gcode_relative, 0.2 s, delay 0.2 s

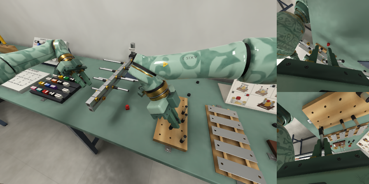R 421 -44 123, -15 -60 -79, 97 -23 -1, 9. L 506 380 127, -29 -73 -62, 92 -4 -39, 28. Base. Head 17 43. Camera 212 24 432, 70 22 -68, 29 -96 0

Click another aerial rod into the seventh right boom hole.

T1 G91 G1 X12.0 Y23.4 Z8.4 A8.2 B-1.2 C-0.2 S0.2
T2 G91 G1 X8.7 Y3.1 Z15.1 A5.0 B-4.8 C-4.0 S28.0
